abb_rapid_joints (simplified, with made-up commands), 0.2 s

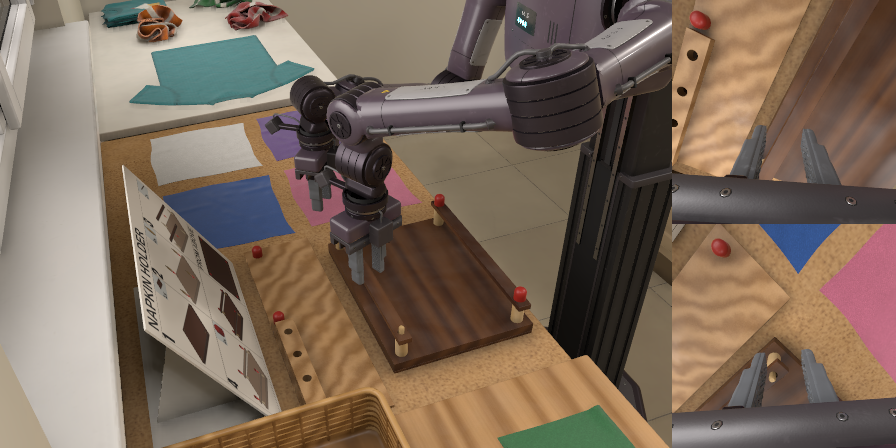R joints 13 1 -19 97 15 -111 43, 488 -123 119, -1 0 -100, -63 -78 1, 34. L joints 88 28 -108 91 -72 -2 85, 482 114 122, -1 0 -100, -93 -37 1, 34. Torso joints 794. Base. Camera 763 900 814, -23 -78 -58, -95 32 -5
T_ROB_R: MoveAbsJ [13.3,0.9,-19.3,97.5,15.2,-110.7,43.3], v10, fine, tool0;
T_ROB_R: g_MoveTo 33.7;
T_ROB_L: MoveAbsJ [88.0,27.7,-107.6,90.8,-71.6,-1.9,84.6], v10, fine, tool0;
T_ROB_L: g_MoveTo 34.2;
Set_torso [793.7];
Set_base [0.0,0.0,0.0];

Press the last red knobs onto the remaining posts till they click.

T_ROB_R: MoveAbsJ [19.2,-0.9,-17.0,89.2,14.7,-108.3,42.0], v300, fine, tool0;
T_ROB_L: MoveAbsJ [88.2,21.1,-108.3,79.3,-70.7,1.6,73.6], v300, fine, tool0;
Set_base [0.1,0.0,0.0];
